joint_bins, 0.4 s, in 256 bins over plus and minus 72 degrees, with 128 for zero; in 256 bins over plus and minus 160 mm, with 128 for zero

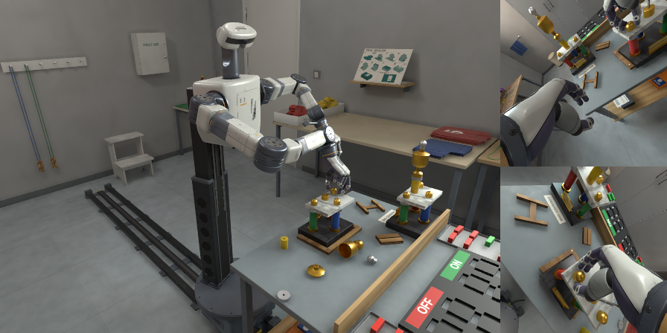R joints 72 12 -89 93 46 -89 72, 518 29 174, -19 -17 -97, 97 11 -21, 32, tips 15 23 124, 24 70 125, 6 71 125, -10 41 65, -22 40 58. L joints 63 89 -88 136 41 -45 51, 401 300 202, 0 0 -100, -97 26 0, 35, tips 15 -22 124, 24 -72 125, 6 -72 126, -10 -40 66, -21 -39 60. Torso joints 808. Base. Camera 870 -1145 775, -50 78 -38, 85 53 -3

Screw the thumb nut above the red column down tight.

132 139 124 132 146 164 54 85 128 128 128 128 128 128 128 128 128 128 127 128 129 127 129 128 128 128 128 128 128 128 93 128 128 128 128 128 128 128 128 128 128 128 128 128 128 128 127 128 128 128
